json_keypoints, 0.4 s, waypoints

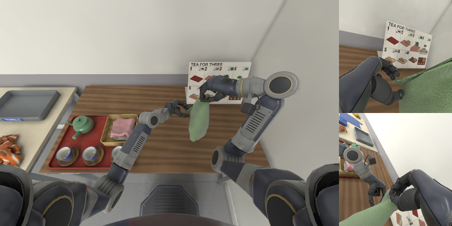R 446 -143 382, 20 25 -95, 59 74 32, 0, tips 17 45 122, 24 52 124, 5 56 124, -10 43 56, -22 42 51. L 513 -95 207, 0 -84 -54, -100 0 0, 32, tips 15 -24 124, 24 -70 125, 6 -70 125, -10 -40 66, -21 -39 59. Base. Head 0 54. Camera 106 -1 765, 58 0 -82, 0 -100 0
{"right": {"points": [422.7, -173.1, 495.4, 440.5, -150.2, 378.5, 452.3, -135.4, 384.9], "thumb": [17.0, 45.1, 122.0], "index": [23.9, 51.8, 123.5], "middle": [4.9, 56.3, 124.4], "ring": [-10.2, 43.4, 56.1], "little": [-22.1, 41.7, 51.1]}, "left": {"points": [512.2, 5.7, 271.1, 486.7, -95.5, 206.5, 538.5, -95.4, 206.7], "thumb": [15.0, -23.6, 124.3], "index": [23.6, -70.3, 125.3], "middle": [6.2, -70.4, 125.4], "ring": [-9.9, -39.9, 66.5], "little": [-20.9, -38.7, 59.4]}, "base": [0.0, 0.0, 0.000], "head": [-0.002, 0.951]}

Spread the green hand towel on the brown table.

{"right": {"points": [422.4, -173.0, 495.4, 440.4, -150.1, 378.6, 452.3, -135.3, 385.0], "thumb": [18.4, 64.2, 112.2], "index": [21.3, 43.6, 120.0], "middle": [5.1, 44.2, 118.3], "ring": [-10.6, 43.1, 56.7], "little": [-21.4, 41.1, 51.6]}, "left": {"points": [512.2, 2.4, 270.0, 486.8, -98.9, 205.3, 539.0, -98.7, 205.6], "thumb": [15.1, -23.4, 124.3], "middle": [6.3, -70.2, 125.5], "ring": [-9.9, -39.8, 65.9], "little": [-21.4, -38.7, 59.5]}, "base": [-0.1, 0.0, 0.000]}
